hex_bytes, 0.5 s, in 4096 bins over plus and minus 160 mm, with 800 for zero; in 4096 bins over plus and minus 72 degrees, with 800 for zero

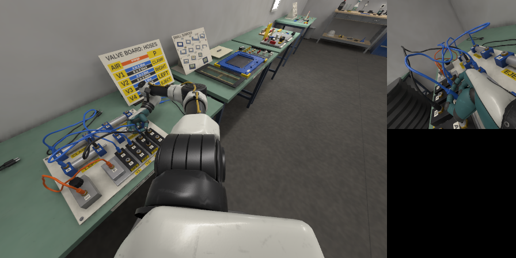R -235 495 386, 33 35 -88, -94 0 -35, 2, tips 19 34 106, 19 57 107, 6 45 63, -11 43 55, -22 42 51. Base. Head -85 49. Camera 577, 3 76 65, 100 -4 0

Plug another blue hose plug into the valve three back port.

8677FD7DA800800800FE8800800800800800800800800800800800800800800800800800800800800
